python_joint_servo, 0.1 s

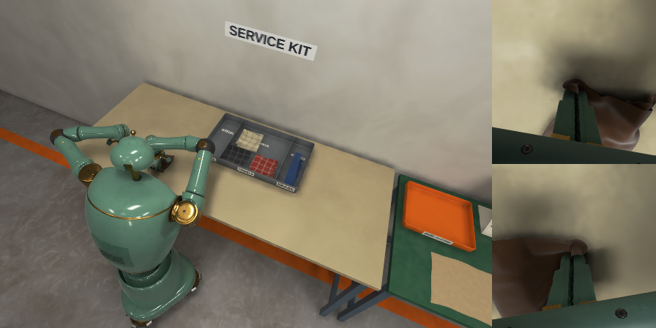R joints 128 -4 -100 102 134 -90 32, 394 91 13, 0 0 -100, -99 -13 0, 2. L joints 116 72 -89 139 134 -110 19, 398 265 14, 0 -6 -100, 99 13 0, 2. Torso joints 149. Base. Camera -350 -621 1287, 60 17 -78, 36 -93 7
right.servo_j([2.241, -0.074, -1.738, 1.784, 2.335, -1.571, 0.555])
right.gripper.move(0.002)
left.servo_j([2.027, 1.260, -1.558, 2.420, 2.337, -1.914, 0.337])
left.gripper.move(0.002)
torso.move(0.149)
base.move(0.000, 0.000, 0.000)

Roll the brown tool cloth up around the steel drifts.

right.servo_j([2.254, -0.059, -1.722, 1.779, 2.360, -1.584, 0.542])
right.gripper.move(0.000)
left.servo_j([2.054, 1.245, -1.555, 2.395, 2.398, -1.945, 0.347])
left.gripper.move(0.000)
